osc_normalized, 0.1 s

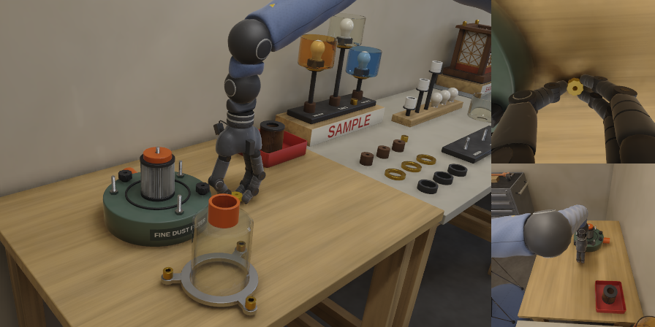R 779 -181 802, -1 0 -100, -48 -88 0, 18, tips 0 -21 176, 15 21 178, -15 19 178. Camera 387 713 1345, 35 -83 -43, -91 -41 7

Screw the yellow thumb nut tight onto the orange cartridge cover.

[0.000, 0.000, 0.000, 0.000, 0.000, 0.000, 0.95, 0.000, -0.006, 0.006, 0.000, 0.006, 0.003, 0.000, 0.006, 0.003]
